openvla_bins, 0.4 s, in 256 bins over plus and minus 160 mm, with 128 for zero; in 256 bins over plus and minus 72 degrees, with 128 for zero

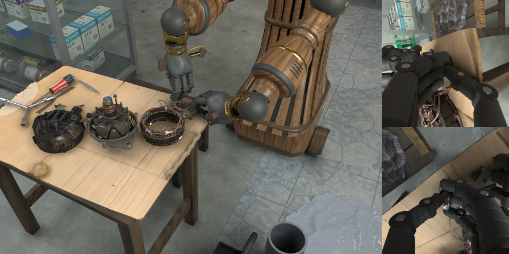R -39 -108 1148, 2 73 68, 53 57 -63, 7, tips 0 -11 144, 23 2 145, 0 14 146, -23 2 145. L 29 -55 1115, -54 -2 84, 36 90 26, 0, tips 0 7 144, 23 -4 146, 0 -7 147, -23 -8 148. Camera 1242, -2 -73 -68

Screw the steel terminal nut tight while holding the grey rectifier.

129 128 128 129 185 180 0 128 128 128 128 128 128 128 127 128 128 127 128 128 128 128 128 128 128 0 128 128 128 128 128 128 128 128 128 128 128 128
